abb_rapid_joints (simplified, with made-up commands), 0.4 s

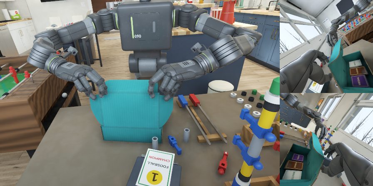R joints 79 46 -75 80 132 -45 -57, 581 -116 190, 12 47 -87, 34 81 48, 35, tips 14 24 124, 24 75 125, 6 73 125, -10 40 65, -21 39 59. L joints 74 42 -66 81 120 -46 -49, 581 87 191, 13 -47 -87, -34 81 -49, 39, tips 14 -20 124, 24 -74 125, 6 -74 125, -10 -40 65, -21 -39 59. Torso joints 247. Base. Camera 1033 92 450, -87 -13 -48, -12 99 -5
T_ROB_R: MoveAbsJ [79.3,45.5,-75.0,79.6,131.8,-45.4,-57.1], v10, fine, tool0;
T_ROB_R: g_MoveTo 34.9;
T_ROB_R: Set_thumb [14.1,23.9,123.9];
T_ROB_R: Set_index [23.8,74.6,125.3];
T_ROB_R: Set_middle [6.0,72.9,124.6];
T_ROB_R: Set_ring [-9.6,40.2,64.5];
T_ROB_R: Set_little [-21.1,39.1,58.5];
T_ROB_L: MoveAbsJ [73.9,41.7,-66.3,81.3,120.4,-45.9,-49.1], v10, fine, tool0;
T_ROB_L: g_MoveTo 38.6;
T_ROB_L: Set_thumb [14.4,-20.5,124.1];
T_ROB_L: Set_index [24.2,-74.0,125.2];
T_ROB_L: Set_middle [6.2,-74.2,125.0];
T_ROB_L: Set_ring [-9.7,-39.9,64.8];
T_ROB_L: Set_little [-21.4,-38.6,59.2];
Set_torso [247.1];
Set_base [0.0,0.0,0.0];

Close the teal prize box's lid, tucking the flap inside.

T_ROB_R: MoveAbsJ [79.4,52.6,-82.3,95.7,122.5,-18.4,-38.9], v200, fine, tool0;
T_ROB_R: g_MoveTo 31.8;
T_ROB_R: Set_thumb [15.2,23.1,124.3];
T_ROB_R: Set_index [23.8,69.5,125.2];
T_ROB_R: Set_middle [6.0,69.3,125.0];
T_ROB_R: Set_ring [-9.6,40.0,66.2];
T_ROB_R: Set_little [-21.0,39.3,59.7];
T_ROB_L: MoveAbsJ [76.8,49.2,-78.6,97.0,103.9,-18.4,-21.4], v200, fine, tool0;
T_ROB_L: g_MoveTo 22.1;
T_ROB_L: Set_thumb [16.2,-33.1,122.1];
T_ROB_L: Set_index [22.8,-69.1,124.8];
T_ROB_L: Set_middle [6.1,-68.7,124.0];
T_ROB_L: Set_ring [-9.7,-39.9,62.8];
T_ROB_L: Set_little [-20.4,-38.7,56.5];
Set_torso [245.7];
Set_base [0.0,0.1,0.0];
